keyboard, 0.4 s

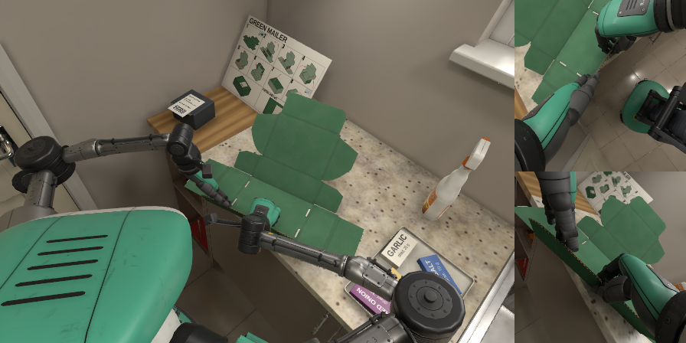R 41 753 460, 5 98 17, 26 -18 95, 0, tips 16 41 124, 21 54 126, 4 51 125, -12 47 121, -28 49 110. L -124 714 464, -31 83 -46, -72 -52 -46, 27, tips 55 -104 74, 27 -143 97, 4 -149 108, -18 -145 97, -40 -123 85. Base. Camera 1708, 4 76 65, 100 -5 0

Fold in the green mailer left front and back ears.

R> f4 L> d6 r29 w12
